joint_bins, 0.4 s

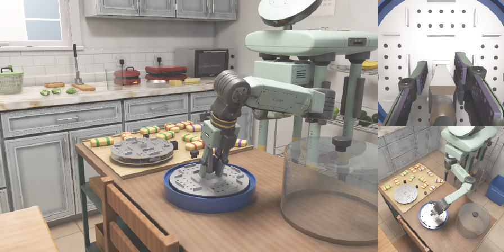R joints -73 101 81 74 62 100 83, 717 262 66, 0 -32 -95, -100 0 0, 36. Torso joints 586. Base. Camera 1238 951 417, -53 -81 -26, -84 55 0

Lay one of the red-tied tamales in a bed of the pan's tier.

131 136 123 120 123 136 128 76 128 128 128 128
